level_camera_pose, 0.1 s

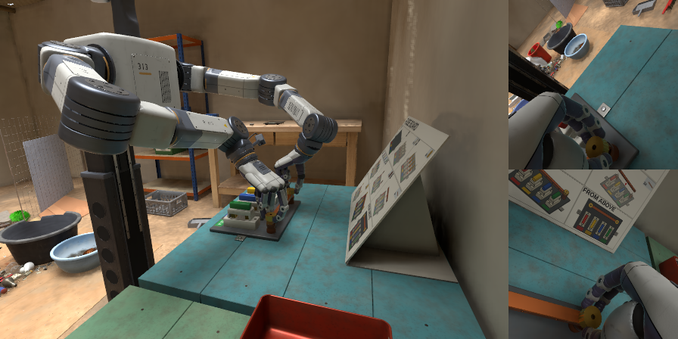R 29 282 638, 0 100 0, 80 0 -60, 18, tips 9 31 124, 24 62 125, 6 65 126, -10 43 56, -22 42 51. L 102 282 822, -1 100 -1, 75 0 -66, 17, tips 20 -30 124, 25 -62 125, 5 -64 125, -10 -43 56, -22 -42 51. Base. Camera 1138, -1 25 97, 100 5 0
R507570410500600500580500440018t500500500i500500500m500500500r500500500l500500500 L526571456499600499575500434017t500500500i500500500m500500500r500500500l500500500 B500500500

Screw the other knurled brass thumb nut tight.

R507570409500600500574500433003t513530488i496485494m500484493r500499501l501499501 L526570455500600499569499428003t494472489i496515494m500513494
